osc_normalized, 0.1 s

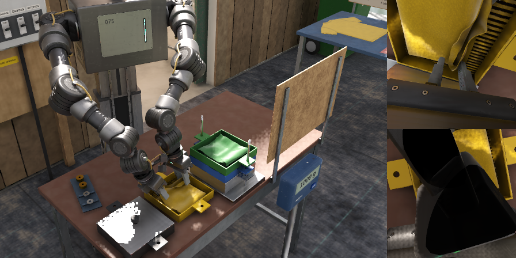R 606 -58 39, -3 46 -89, 93 34 14, 28. L 567 45 40, 6 24 -97, -93 -34 -14, 28. Base. Camera 1640 -444 1049, -75 37 -55, 44 90 1

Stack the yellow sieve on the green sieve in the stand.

[-0.009, -0.008, 0.016, 0.000, 0.000, 0.000, 0.50, -0.011, -0.001, 0.016, 0.000, 0.015, 0.000, 0.49, 0.000, 0.000, 0.000]
